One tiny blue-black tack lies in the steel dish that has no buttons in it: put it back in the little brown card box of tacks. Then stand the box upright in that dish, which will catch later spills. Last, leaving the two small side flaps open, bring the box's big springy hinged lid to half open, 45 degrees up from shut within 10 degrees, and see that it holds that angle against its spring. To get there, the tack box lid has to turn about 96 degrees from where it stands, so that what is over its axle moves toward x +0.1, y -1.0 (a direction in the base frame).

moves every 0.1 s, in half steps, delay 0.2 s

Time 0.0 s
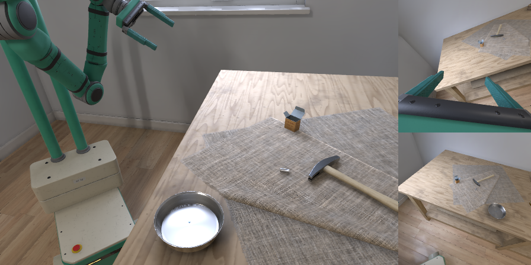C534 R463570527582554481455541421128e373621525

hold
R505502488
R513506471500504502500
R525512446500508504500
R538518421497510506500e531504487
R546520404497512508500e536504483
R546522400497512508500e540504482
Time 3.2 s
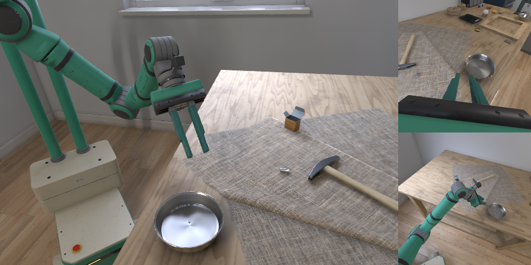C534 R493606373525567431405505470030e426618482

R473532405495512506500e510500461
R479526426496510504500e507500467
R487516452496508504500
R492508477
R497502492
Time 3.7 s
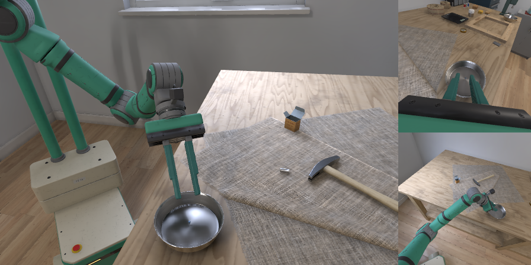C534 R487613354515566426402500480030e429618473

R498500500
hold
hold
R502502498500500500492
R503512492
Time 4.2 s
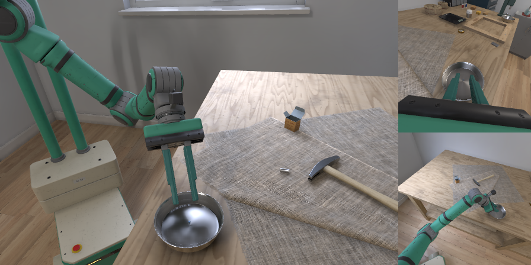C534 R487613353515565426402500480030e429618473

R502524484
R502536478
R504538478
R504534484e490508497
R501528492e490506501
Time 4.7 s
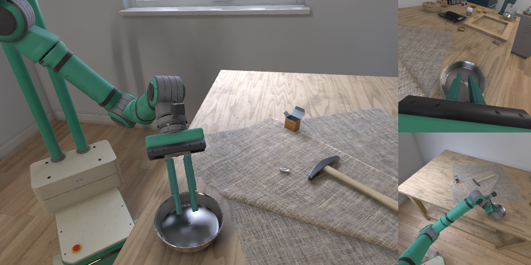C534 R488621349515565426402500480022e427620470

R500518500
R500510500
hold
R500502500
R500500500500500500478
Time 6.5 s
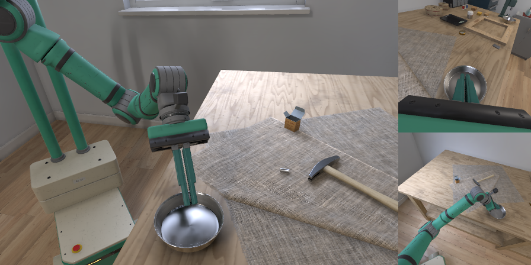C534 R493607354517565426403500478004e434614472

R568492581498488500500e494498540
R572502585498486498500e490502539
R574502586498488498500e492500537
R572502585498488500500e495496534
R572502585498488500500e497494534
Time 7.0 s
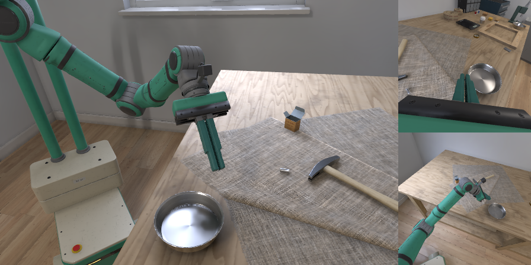C534 R511605376525563427405500468004e433613482

R572502585498486498500e499492532
R574502586500486498500e501490530
R574502586500488498500e503488528
R574500588498488498500e503486526
R570502585498488500500e503486526
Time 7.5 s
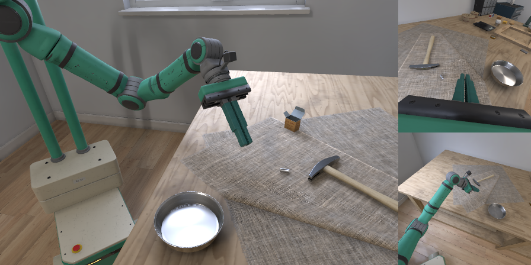C534 R530606400534562429409501457004e433610490

R572502585498486500500e508484525
R572500585498486498500e510480523
R572500585498486498500e510478523
R572502585498488498500e514476521
R572502585498488498500e516474520
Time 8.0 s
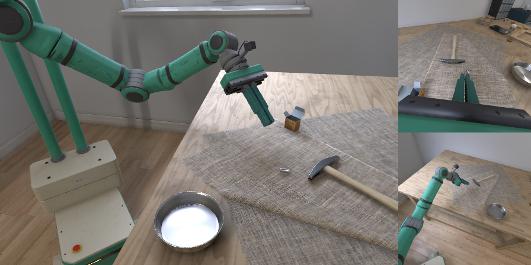C534 R547606421541560432414500448004e435605497

R566500581498488498500e516474518
R559500572500488500500e515474514
R545500555500490500500e513480509
R527500535500494498500
R513500515
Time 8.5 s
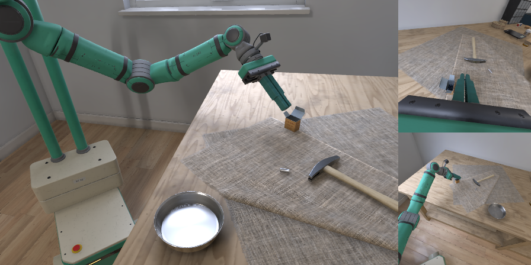C534 R564606441548559435420500440004e439598501

R505500507500498500500
hold
hold
hold
hold
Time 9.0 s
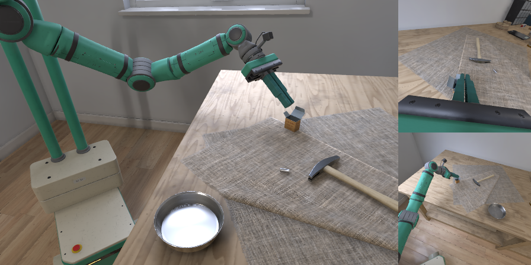C534 R565606443549559436421500439004e440598501

R508508499
R518516502
R524522504
R524526504
R516528502
R508526503
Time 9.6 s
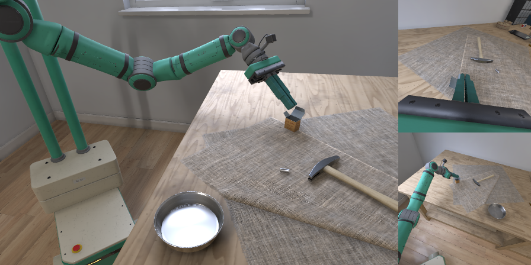C534 R569611443549559435420500440004e442596500

R502522500
R500518500500500500510
R500510500500500500509
R500502502
R493496509
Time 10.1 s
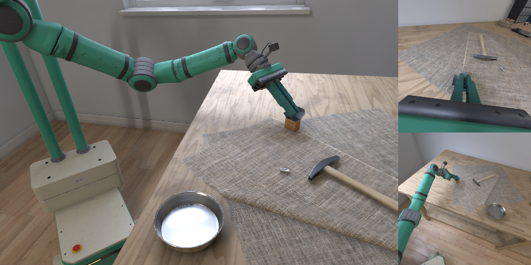C534 R570616444549559436420500440013e442597498

R484490521
R476484540e481508528
R472484539e479508532
R477486532
R484492515500502500533
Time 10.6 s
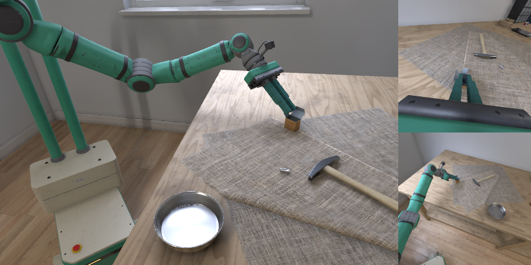C534 R566614450550559436421500439013e438599503

R493496507
hold
hold
R500500504
hold
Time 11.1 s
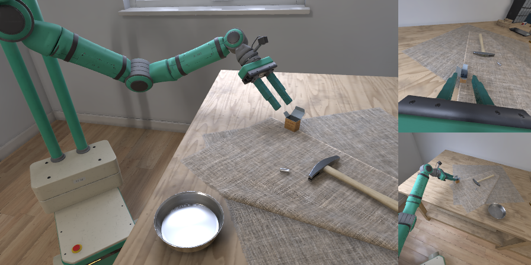C534 R564612453549559436420500440046e436599505

hold
R500500498
hold
R500502500
R500516500
R500532498
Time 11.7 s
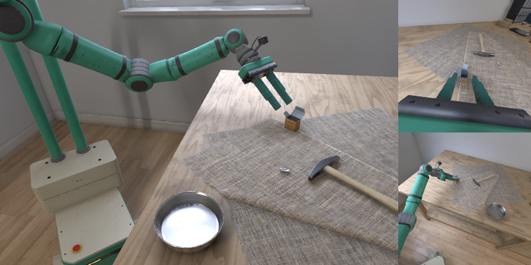C534 R564613453549559436420500440046e436599505

R505542492
R509544489
R514538481
R516526479
R514516481
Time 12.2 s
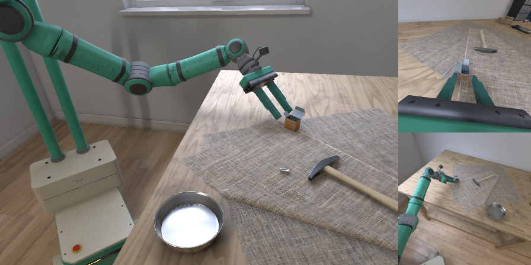C534 R566623450549559435420500440046e436602501

R507510489
R505504494
hold
hold
R498498500500500500476
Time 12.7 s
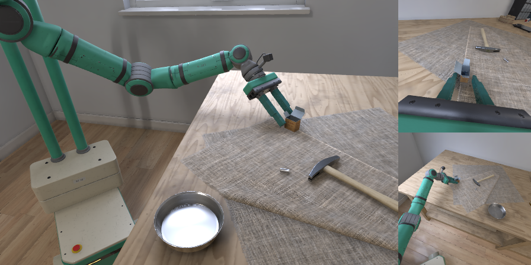C534 R568625448549559436420500440046e438601499

hold
R500500500
hold
hold
hold
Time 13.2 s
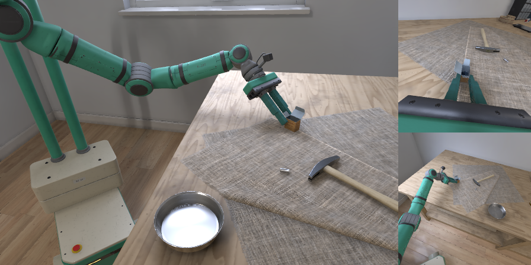C534 R568625448549559435420500440025e438601499

R499490508
R498480520500504500500e506484519
R498478536500516500500
R499480548500526500500
R496480556500534502500
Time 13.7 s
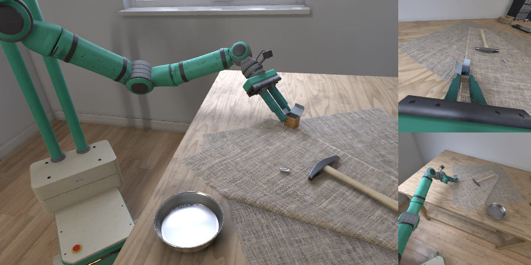C534 R567622452546559433417500444025e439598502

R493476554502534500500
R476464518502526500500
R460458474502518500500
R447468443
R439480424e462556500
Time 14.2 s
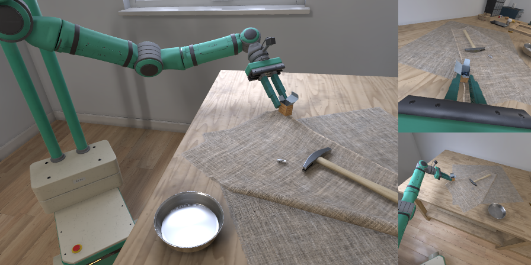C534 R563614458528559424406501466025e447585505

R434488413498504500500e460560496
R434494415e465554489
R434496413498504502500e468550483
R436496413e470546481
R434496411e472542477
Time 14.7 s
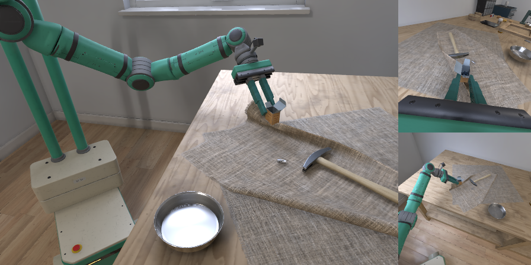C534 R546611436526559424405501468025e437600503

R434496411500504500500e474540475
R434496415e476536474
R434494415498504500500e478532474
R433496409e481530470
R435496409500504502500e483526468
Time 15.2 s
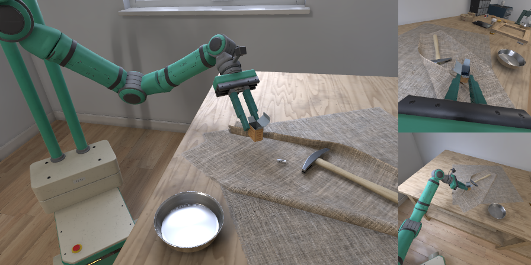C534 R527610411525559423405501470025e429611496

R435496409500504500500e487524467
R435496409500504500500e487522467
R434496411e487520467
R436496413498504500500e489518467
R436496415e489516465
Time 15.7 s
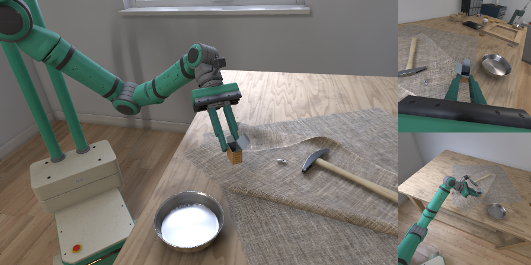C534 R510609386522559423404501473025e426617487

R436498415e492516463
R436502415500502500500e492514463
R438508417e492514463
R443514424e487516465
R450520433e483516468
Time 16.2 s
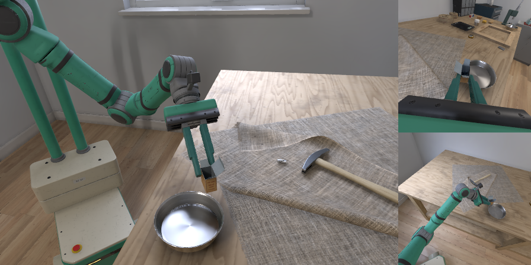C534 R495609366521559422403500475025e424621478

R463518450
R477510470
R489506487
hold
hold
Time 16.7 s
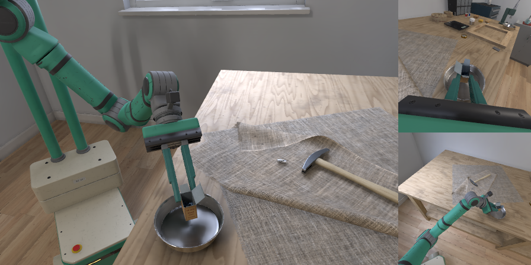C534 R487613354521559422403501475025e420624472

hold
R500510498
R500522498500500502500
R500530498500500504500
R500530498
R500526498
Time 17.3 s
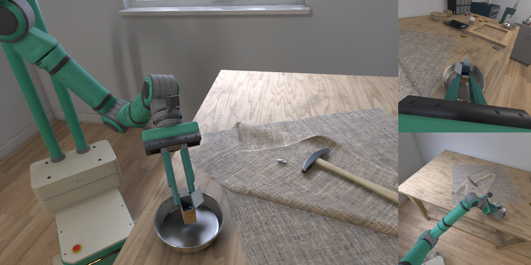C534 R487616354520559422403500475025e418626471

R500520500
R500512500
R500508500500500500535
hold
hold
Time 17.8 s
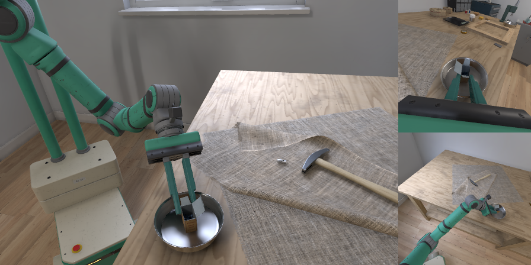C534 R487622353520559422403499475026e415627471

hold
hold
hold
R501492494504502500516e520488504
R501484490508502501500e536478502
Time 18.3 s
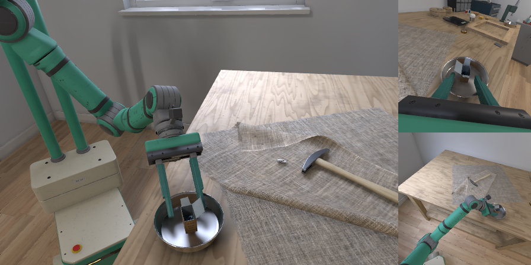C534 R487622353520559422403499475060e415627471

R501476486510500501500e547470495
R500472482510500501500
R502472482508502501500
R500474484
R495476491
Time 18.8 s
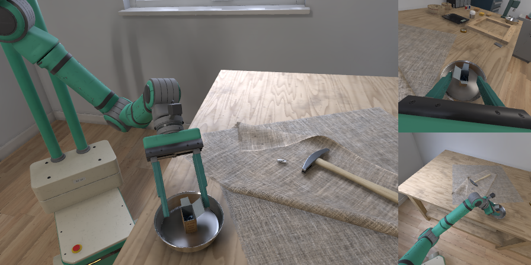C534 R487616350518565426403500476076e426620469

R488478495
R486480497
R482484494e495504487
R480488494e488510483
R480494494e484512482
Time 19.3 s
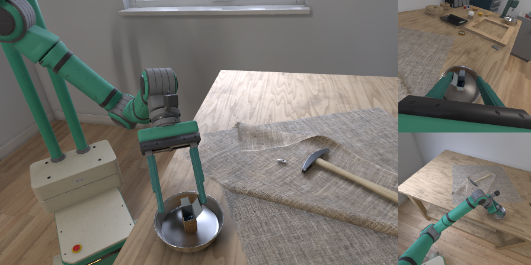C534 R485611348518565426403500476076e428619467

R482500496e483514484
R484502496e481514484
R484506496e479514486
R486508497e479514486
R492506497
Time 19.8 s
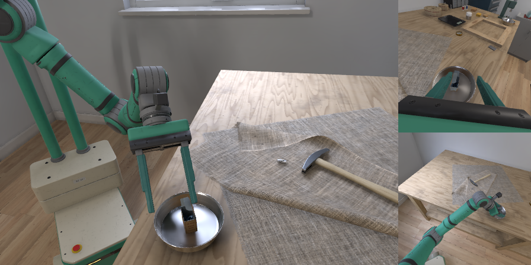C534 R480610347518565426403500476076e424623463

hold
hold
hold
R508488503
R515476508
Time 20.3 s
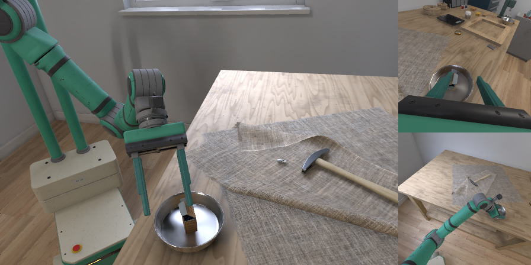C534 R479611346518565426403500476076e422624462

R520466524
R520460540
R521454550
R519458552
R512468539e518486522
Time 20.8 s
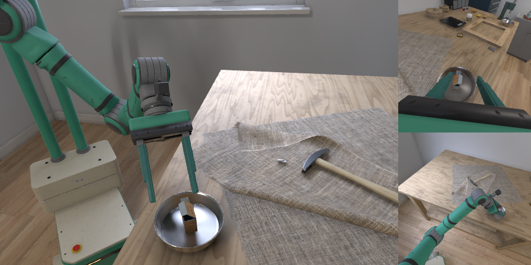C534 R484602354518565426403500476076e427620464

R506480523
R503492510
hold
hold
hold
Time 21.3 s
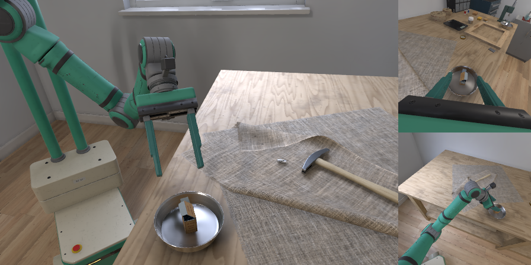C534 R485597360518565426403500476076e429618468

R507502513505500494468
R515506532507502487500
R525508555512504479500
R533512574515504473500e490504539
R536514584517504472500e486506545
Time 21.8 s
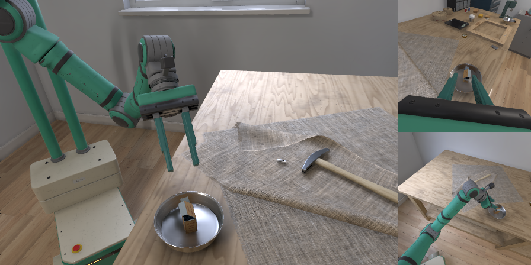C534 R489599369524568430403513478044e429618471

R536514586519506470500e482508542
R538514584519506470500e480508540
R538514584519506470500e476510540
R538512584519504470500e472512537
R538512584519504470500e466514535
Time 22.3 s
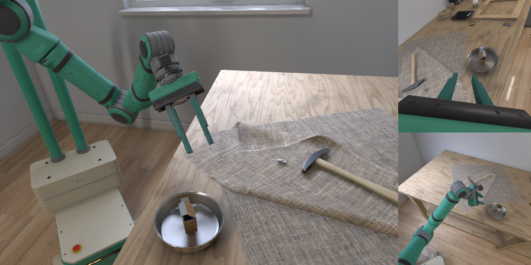C534 R499602392540569440410542488044e423621482

R538512584519506470500e462514534
R538512584519506470500e461516532
R538510584517504470500e457518528
R536510582517504470500e453518524
R538510584519504470500
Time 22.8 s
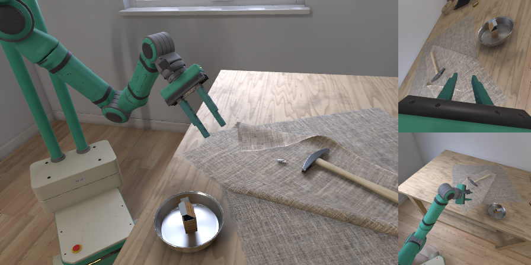C534 R508605415557565450425566501044e412625490

R536510584519506470500
R538510584519506470500
R536510582517504470500e449518507
R535516576517504472500
R532524565514504475500
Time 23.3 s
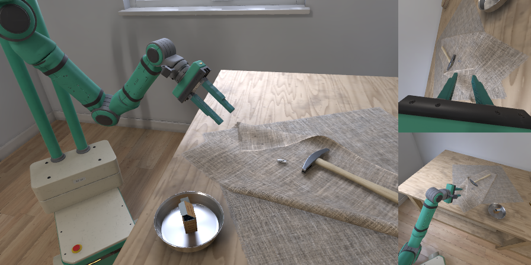C534 R517608435570556456444582516044e399630494

R526540539510502483500
R520550518505500490500
R514546503
R506534499e487506491
R502518496e494502497
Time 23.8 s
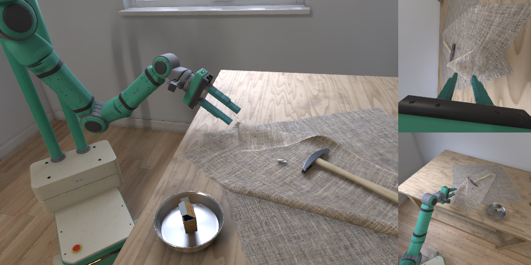C534 R523619444576550458456587524044e389635489

hold
hold
hold
R506504497
R515510491
R519510490
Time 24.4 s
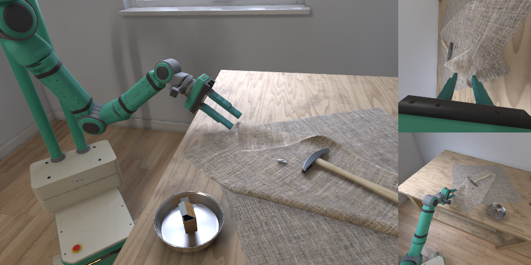C534 R524621444576550459456587524044e388635488

R519504488
R521502488
R521500486
R519500490
R515500491
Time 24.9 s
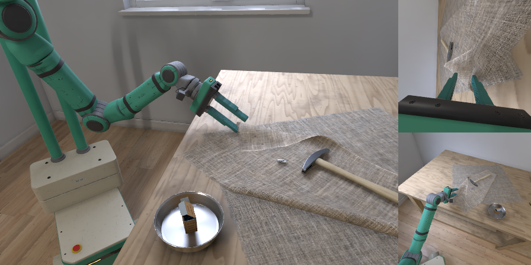C534 R530622441576550459456587524044e393633490

hold
hold
R500500500
R500500500500500500460
R500500500500500500460
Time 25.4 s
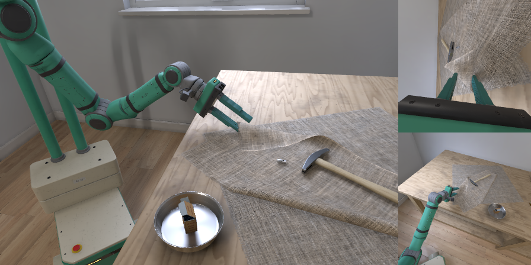C534 R531622440576550459456587524044e395633491

R500500500500500500476
hold
hold
hold
hold
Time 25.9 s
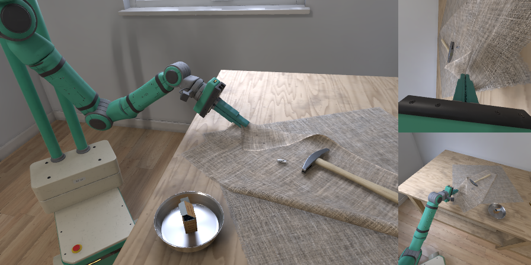C534 R532622440576550459456587524002e395633491

R502498502493496505500
R504496504487492509500
R503494506481488512500
R503494508476486516500e508496505
R503494508474486518500e509494507
R505494509474486518500e510496505
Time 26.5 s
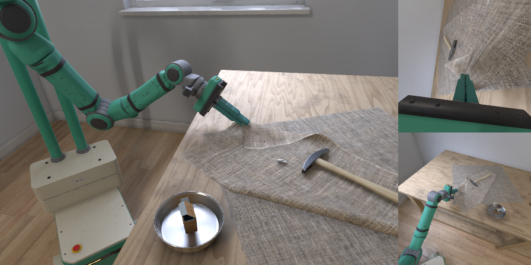C534 R532621441575551458446584505002e396632491

R505494509474486516500e508496501
R505494509474486516500
R505494511474484518500
R505496509474484518500
R505496509476486518500
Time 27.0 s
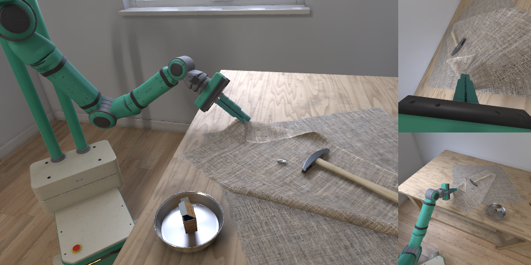C534 R534619444573552455435573478002e399631492

R505496509476486518500
R503496508476484518500
R503498508476484518500
R505500511476484518500e507496507
R505500511476484518500
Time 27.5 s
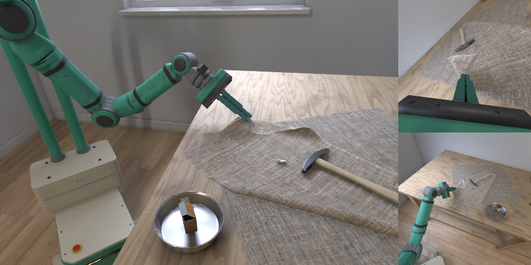C534 R535619446571553454430556456002e401630491

R503500508476486518500
R503500506476486520500
R505500509476484520500
R505502511476484518500
R505502511478484518500
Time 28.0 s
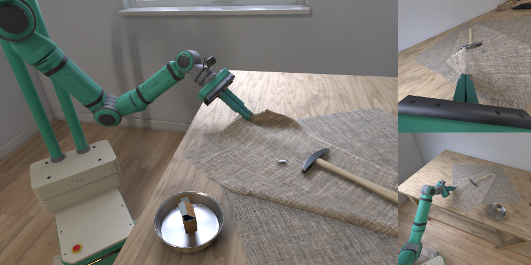C534 R536619449569554451430529434002e404629492

R505502509478484520500
R505504509478484520500
R503506510478484520500e506496505
R503504510478484518500e503496506
R505504511478484518500
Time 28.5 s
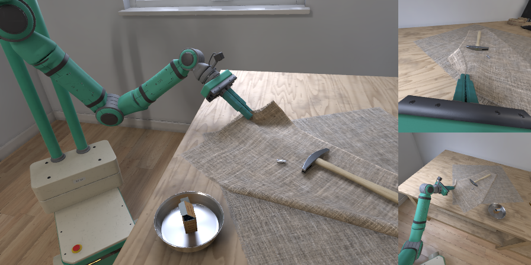C534 R537620451566555450438502421002e405628492

R505506509478484520500
R503506508478484520500
R503502508482486516500
R503502506487490513500
R502502504493494507500
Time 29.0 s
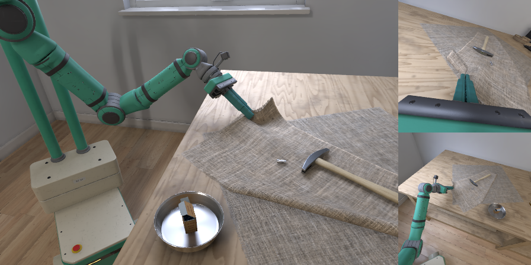C534 R538621453565556448451477416002e407628492

hold
hold
hold
hold
R500498500500500500532
hold
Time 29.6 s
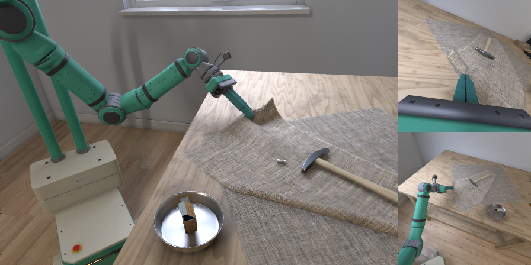C534 R538622454564556448453475415004e407627492

hold
hold
R498498502
R489492509
R480482516
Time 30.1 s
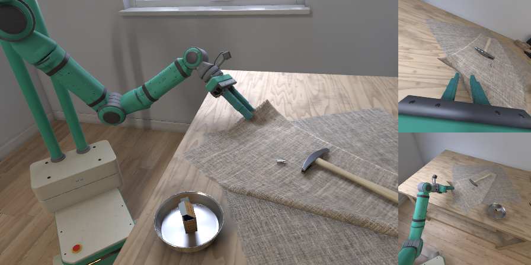C534 R538621454564556448453475415034e407627492

R472472523500502500500
R469462527504504498540e494496520
R472444523510508497540e511484531
R478428516517514496540e528472539
R485426513521516494540e538464540
